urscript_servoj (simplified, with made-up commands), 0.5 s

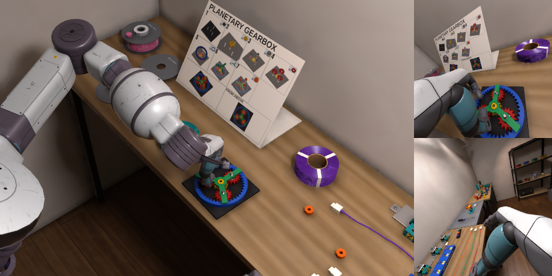R joints 20 104 35 138 -127 90 -27, 647 -413 274, 77 14 -62, 16 -99 -2, 119, tips 21 -14 152, 30 130 154, 6 130 155. L joints 140 47 -103 124 63 -102 125, 692 196 57, 7 -3 -100, -64 -77 -2, 14, tips 24 -33 133, 26 -82 135, 8 -55 92. Torso joints 289. Base. Camera 318 -625 1143, 27 63 -72, 92 -39 0
right: servoj([0.3514, 1.8131, 0.6054, 2.4124, -2.2126, 1.5691, -0.4726])
right: rq_move(0)
right: set_thumb([0.021, -0.014, 0.152])
right: set_index([0.030, 0.130, 0.154])
right: set_middle([0.006, 0.130, 0.155])
left: servoj([2.4464, 0.8258, -1.7969, 2.1596, 1.1075, -1.7856, 2.1825])
left: rq_move(224)
left: set_thumb([0.024, -0.033, 0.133])
left: set_index([0.026, -0.082, 0.135])
left: set_middle([0.008, -0.055, 0.092])
set_torso([0.289])
set_base([0.000, 0.000, 0.0000])

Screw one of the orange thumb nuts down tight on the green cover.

right: servoj([0.3520, 1.8116, 0.6050, 2.4133, -2.2134, 1.5698, -0.4733])
left: servoj([2.4880, 0.8258, -1.7753, 2.1534, 1.1554, -1.8071, 2.1587])
left: rq_move(228)
left: set_thumb([0.024, -0.035, 0.133])
